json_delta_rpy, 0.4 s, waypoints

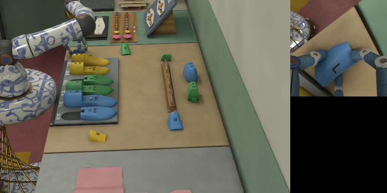R 281 449 17, 1 3 -100, 90 43 2, 56, tips 0 -36 146, 30 17 145, -32 19 146. Base. Camera 586 -1558 1078, 1 83 -56, 100 -3 -2

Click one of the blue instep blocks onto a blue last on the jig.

{"arm": {"position": {"x": 0.3, "y": -0.2, "z": 31.4}, "rotation": {"roll": -0.3, "pitch": -0.1, "yaw": -2.4}, "grip": 0.28, "thumb": {"thumb_x": 0.0, "thumb_y": 5.2, "thumb_z": -1.1}, "index": {"index_x": -3.1, "index_y": -1.6, "index_z": -0.5}, "middle": {"middle_x": 6.2, "middle_y": -5.2, "middle_z": -1.2}}, "base": {"forward": 0.0, "left": 0.1, "turn_left": 0.0}}
